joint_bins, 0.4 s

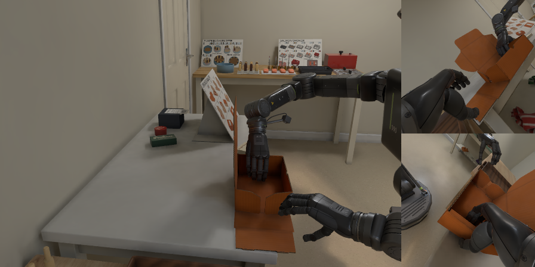R joints 85 45 -91 98 -74 58 131, 450 -116 819, 1 -5 -100, -7 100 -5, 47, tips 15 16 124, 21 77 125, 4 77 125, -12 78 121, -27 81 110. L joints -27 41 15 137 72 -26 -31, 375 226 870, 59 -34 -73, -59 43 -68, 62, tips 15 -8 124, 21 -85 125, 4 -85 125, -13 -86 122, -28 -88 109. Torso joints 232. Base. Camera 500 881 1330, 15 -93 -35, -99 -15 -1

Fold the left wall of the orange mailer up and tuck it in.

128 128 128 128 128 128 128 133 128 128 128 128 128 128 128 129 128 128 128 128 128 128 128 81 131 84 129 133 247 78 165 128 128 128 128 128 128 128 128 128 128 128 128 128 128 128 128 128 128 128
